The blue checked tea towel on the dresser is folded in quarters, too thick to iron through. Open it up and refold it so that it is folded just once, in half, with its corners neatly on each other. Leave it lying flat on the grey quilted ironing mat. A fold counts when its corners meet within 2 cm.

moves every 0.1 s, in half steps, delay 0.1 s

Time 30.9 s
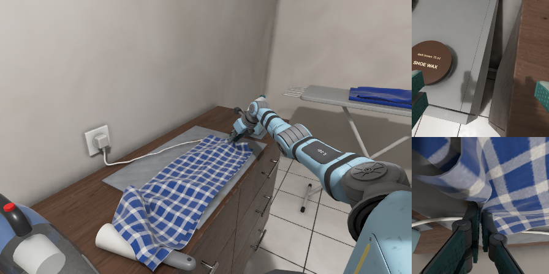C526 R533614489467579551417502444002e565572401 L419594268435573521531500595120e484605247

R502498506
hold
Re500502500
Re504510499
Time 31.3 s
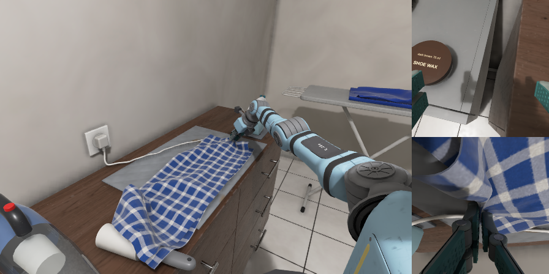C526 R534614490468579552417503445002e563567401 L419594268435573521531500595120e484605247

Re506514501
Re506514501
Re506514501
R499500498
R497502495e500510500
R495506489497498499500e503520501
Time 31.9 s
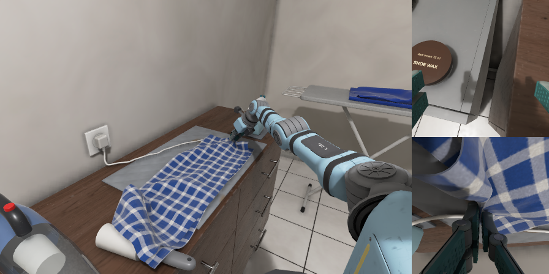C526 R534614490468579552417503445002e563567401 L419594268435573521531500595120e484605247

R491510484494496499500e509526499
R488512479493496500500
R489510481494498499500
R494508485
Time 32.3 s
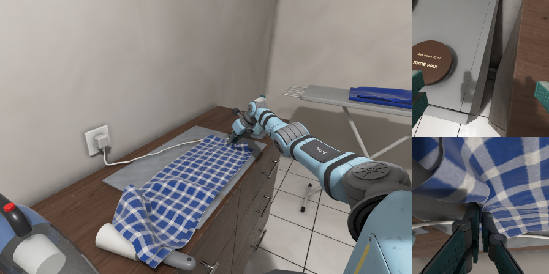C526 R532616487468581549418502443002e564572400 L419594268435573521531500595120e484605247

R495506489
R497504492500498500538
hold
hold
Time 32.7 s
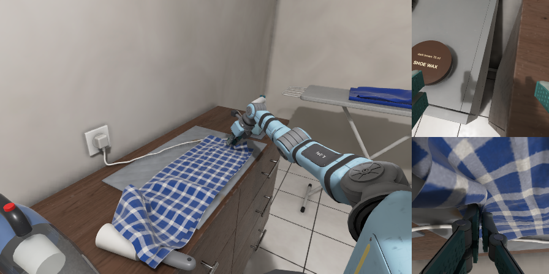C526 R531617485469582548418503443006e567576400 L419594268435573521531500595120e484605247

R500496500
R500494500499500503540
R504492499500500500534
R509492503
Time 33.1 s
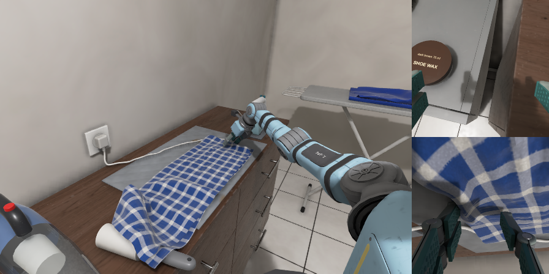C526 R531617485468582548418502443057e567576400 L419594268435573521531500595120e484605247

R517494507502502499500
R522496514503504498500
R523502516504504495500
R516504513504502495500
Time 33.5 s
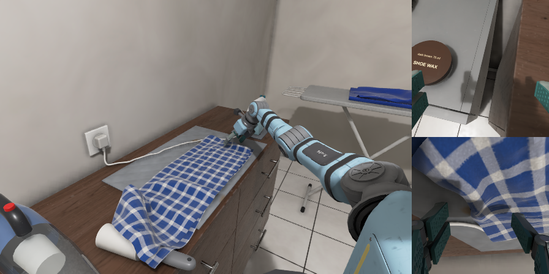C526 R534616487470581550417504444075e567575400 L419594268435573521531500595120e484605247

R511504509504502495500
R509504506
R505502504
hold
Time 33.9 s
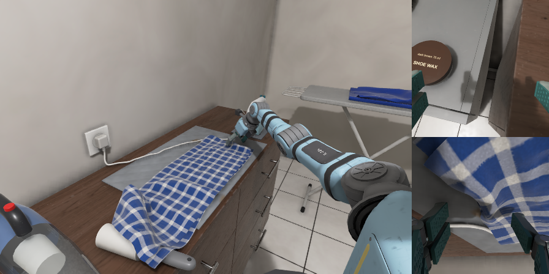C526 R537617489473581551417507445075e566573400 L419594268435573521531500595120e484605247

hold
hold
R500502500
R502508499
R502510499
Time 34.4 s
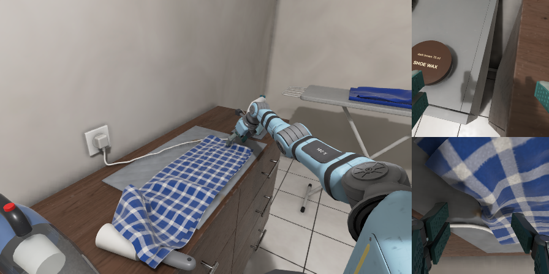C526 R537617489473581551417507445075e566573401 L419594268435573521531500595120e484605247

R500510500
R500512500
R500512500
R500512500
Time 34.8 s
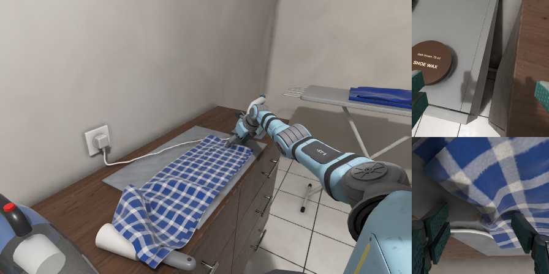C526 R537619489473581552417507445075e566573400 L419594268435573521531500595120e484605247

R500500500
hold
hold
R500500500
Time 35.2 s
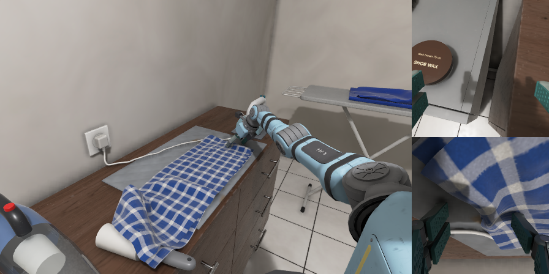C526 R537620489473581552417507445075e565573400 L419594268435573521531500595120e484605247

hold
hold
R498500497
R494502492
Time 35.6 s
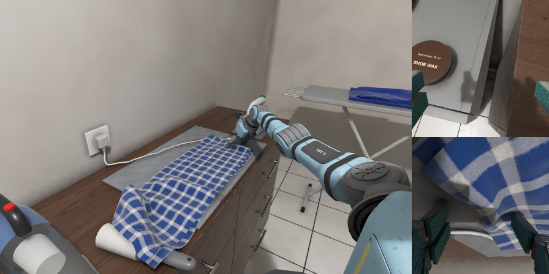C526 R537620489473581551417507445075e565573400 L419594268435573521531500595120e484605247

R495502489
R494500487
R492500488496500498500
R486498487493500493486
